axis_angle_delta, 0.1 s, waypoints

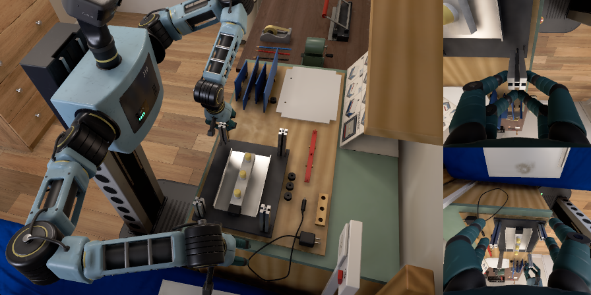R 442 -347 1006, -3 32 -95, -100 -9 0, 100, tips 18 -58 131, 19 58 131, -19 58 131, -19 -58 131. L 315 107 925, 2 35 -94, -100 1 -2, 19, tips 19 17 131, 19 -18 130, -19 -4 131, -19 6 131. Base. Camera 588 -615 1793, -23 56 -79, 96 27 -9

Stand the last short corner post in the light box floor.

right position: 0.0 0.0 0.0; gripper: 9.9; thumb: 0.0 0.0 0.0; index: 0.0 0.0 0.0; middle: 0.0 0.0 0.0; ring: 0.0 0.0 0.0
left position: 0.1 -0.1 -2.0; rotation: -0.96 0.08 -0.27 0.3; gripper: 0.4; thumb: 0.0 -1.6 -0.6; index: 0.0 2.5 -1.2; middle: 0.0 2.3 -1.4; ring: 0.0 -2.4 -1.4
base: 0.1 0.0 0.0
